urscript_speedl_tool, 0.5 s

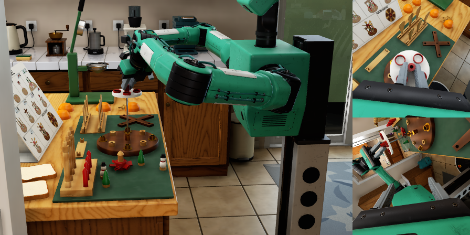R -105 394 1881, 24 41 -88, 11 89 45, 80. L -168 398 1612, -37 76 53, 82 0 58, 17. Base. Camera 632, 0 30 95, 100 -1 0

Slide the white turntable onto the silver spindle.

speedl(in_tool([-0.001, 0.000, -0.001, 0.00, 0.00, 0.00]), a=5) # right
rq_move(70) # right
speedl(in_tool([-0.098, 0.000, 0.113, 0.00, 0.00, 0.00]), a=5) # left
rq_move(237) # left
set_base([0.000, 0.000, 0.000])
